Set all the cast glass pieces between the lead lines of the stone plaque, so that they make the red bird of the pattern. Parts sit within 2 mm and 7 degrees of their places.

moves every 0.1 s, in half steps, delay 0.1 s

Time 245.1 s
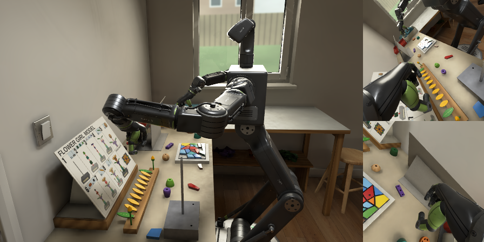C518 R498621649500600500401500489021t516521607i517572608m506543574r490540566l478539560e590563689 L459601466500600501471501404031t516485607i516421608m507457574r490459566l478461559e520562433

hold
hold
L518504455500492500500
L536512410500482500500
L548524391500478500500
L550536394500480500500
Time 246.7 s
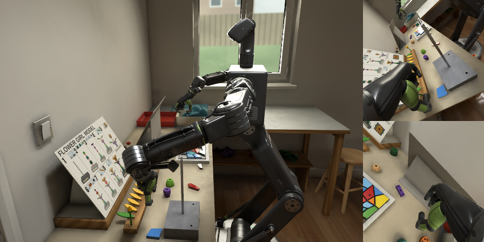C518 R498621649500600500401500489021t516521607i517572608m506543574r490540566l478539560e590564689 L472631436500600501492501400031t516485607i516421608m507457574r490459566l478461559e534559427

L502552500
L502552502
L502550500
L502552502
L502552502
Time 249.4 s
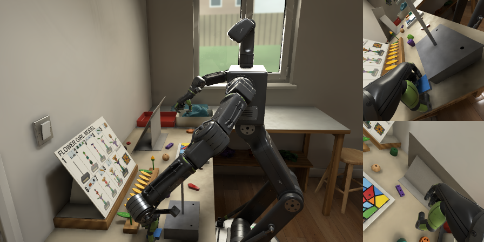C518 R498621649500600500401500489021t516521607i517572608m506543574r490540566l478539560e590563689 L472669436501600502494502400031t516485607i516421608m507457574r490459566l478461559e521578436

Lt500495499
Li500505500
Lt500496499i500505500
Lt500501500i500501500
Lt500498500i500502499m500500499r500500499
Lt501495499i501504498m500500497r500500497l501499497
Lt501494499i501505498
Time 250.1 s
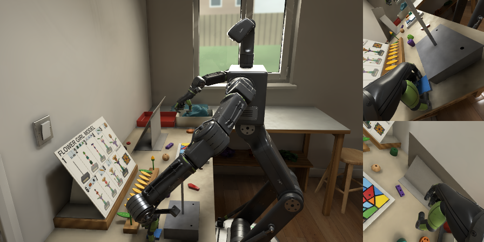C518 R498621649500600500401500489021t516521607i517572608m506543574r490540566l478539560e590563689 L472669436501600501494502400024t516481607i516427608m507457574r490459566l478461559e521578435

Li501506498m500500497r500500497
Lt500494499m500500497r500500497l501499498
Li501507499m500500497l500500498
Lt500493498m500500497r500500497l500500498
Lm500500497l500500498
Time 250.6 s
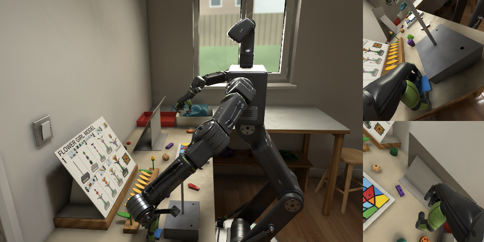C518 R498621649500600500401500489021t516521607i517572608m506543574r490540566l478539560e590563689 L472669436501600501494501400023t516480607i517428607m507457568r490459561l479460555e521578435

Lm500500497r500499497l500499498
hold
L500500500m500499498r500499498l500499498
hold
hold
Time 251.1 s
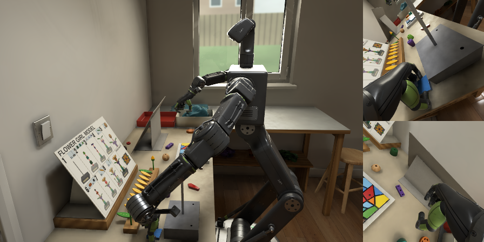C518 R498621649500600500401500489021t516521607i517572608m506543574r490540566l478539560e590563689 L472669436501600502494502400023t516479606i517428608m507456564r490458557l478459552e521578436

L500490502i501507498m500499499r500499499
L500476502
L500458500
L502442500
L502434502
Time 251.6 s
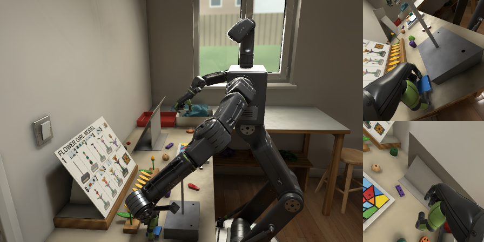C518 R498621649500600500401500489021t516521607i517572608m506543574r490540566l478539560e590563689 L472664436501600501494501400023t516479607i517428608m507455563r490458556l478459551e523575434

L502432502
L502432502
L500432502
L500434500
L500432500
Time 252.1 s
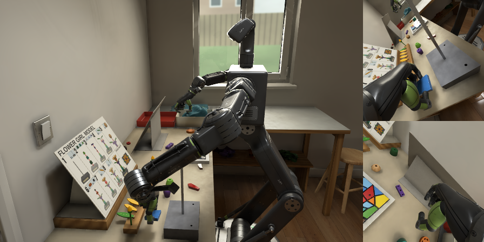C518 R498621649500600500401500489021t516521607i517572608m506543574r490540566l478539560e590563689 L472647436501600501493501400023t516479607i517428608m507455563r490458556l478459551e529565429

L502432502
L502432502
L502432502
L502434502
L500434502
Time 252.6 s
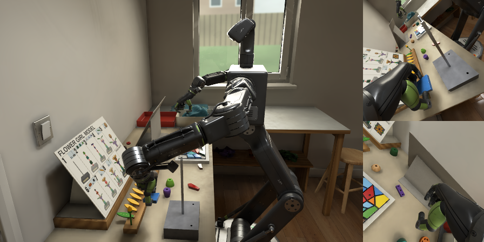C518 R498621649500600500401500489021t516521607i517572608m506543574r490540566l478539560e590563689 L472629436501600501493501400023t516479607i517428608m507455563r490458556l478459551e534559427

L499434504
L490432517500504500500
L479432535500508500500
L462434564502516500500
L449436586502522500500
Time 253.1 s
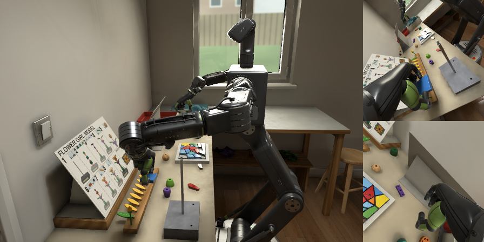C518 R498621649500600500401500489021t516521607i517572608m506543574r490540566l478539560e590563689 L470612440501600501490501400023t516479607i517428608m507455563r490458556l478459551e535557427

L443446601500526500500e423520529
L444462605500526500500
L450476608500528500500
L458492607500526500500
L466496606500526502500
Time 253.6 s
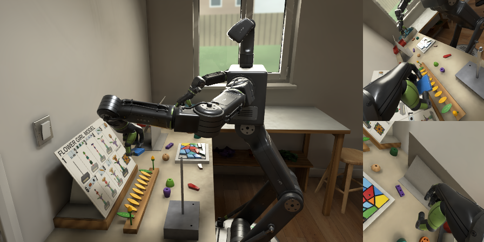C518 R498621649500600500401500489021t516521607i517572608m506543574r490540566l478539560e590563689 L455600465501600501467501406023t516479607i517428608m507455563r490458556l478459551e516563436

L472498605500526502500
L480498602500528500500
L484498593500526500500e445502554
L492498558500516502500
L499498520
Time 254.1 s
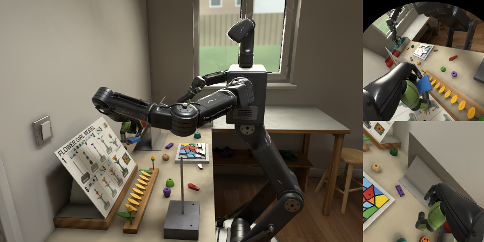C518 R498621649500600500401500489021t516521607i517572608m506543574r490540566l478539560e590563689 L448600492501600500445501416023t516479607i517428608m507455563r490458556l478459551e499566450

hold
hold
hold
L502498500
L501504522500506500500
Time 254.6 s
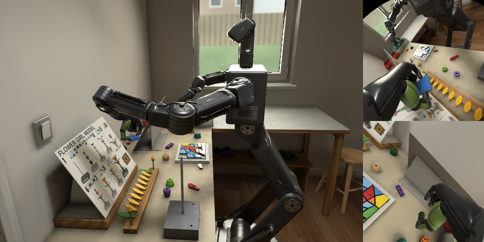C518 R498621649500600500401500489021t516521607i517572608m506543574r490540566l478539560e590563689 L447600495500600501443501418023t516479607i517428608m507455563r490458556l478459551e498565451

L500514561500516500500
L502528589500524500500
L507542598500528500500
L515552597500528500500
L523554592500528500500e473524554
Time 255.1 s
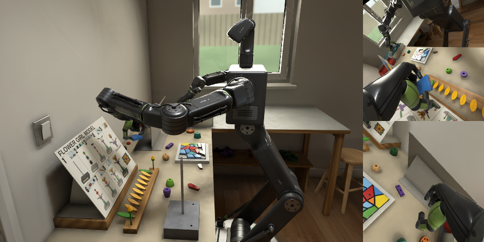C518 R498621649500600500401500489021t516521607i517572608m506543574r490540566l478539560e590563689 L447606511501600500431501428023t516479607i517428608m507455563r490458556l478459551e491569460

L528554589500526500500e475522554
L534554588500526500500e479526555
L540554587500526500500e484530557
L546554589502528502500e486532558
L554556585502528502500e490534558
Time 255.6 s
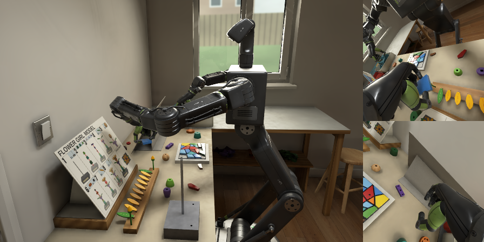C518 R498621649500600500401500489021t516521607i517572608m506543574r490540566l478539560e590563689 L455622536501600500415501447023t516479607i517428608m507455563r490458556l478459551e485576475

L560554585500526500500e494534559
L568554582500526500500e495532563
L574554581502528500500
L580554580502528500500
L588554579500526500500
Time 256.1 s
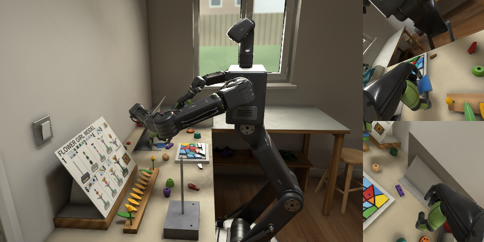C518 R498621649500600500401500489021t516521607i517572608m506543574r490540566l478539560e590563689 L472637559501600500404501470023t516479607i517428608m507455563r490458556l478459551e484585491

L591554574500526500500
L590554568502526500500
L576552556502522500500e516528560
L558550539500516500500e517522548
L533540520500510502500
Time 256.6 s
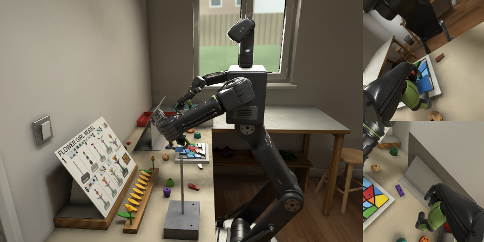C518 R498621649500600500401500489021t516521607i517572608m506543574r490540566l478539560e590563689 L494652578501600499400501494023t516479607i517428608m507455563r490458556l478459551e487595509

L515528506
L504514499502500500500
hold
hold
L502498498
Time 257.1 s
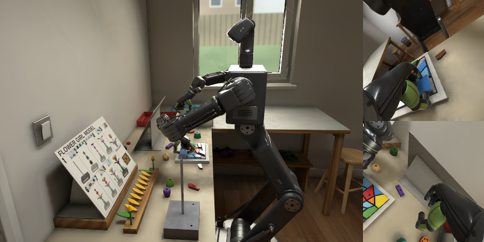C518 R498621649500600500401500489021t516521607i517572608m506543574r490540566l478539560e590564689 L498659581501600500400501498023t516479607i517428608m507455563r490458556l478459551e489598513

Lt501494499i501507497
hold
hold
hold
hold
hold
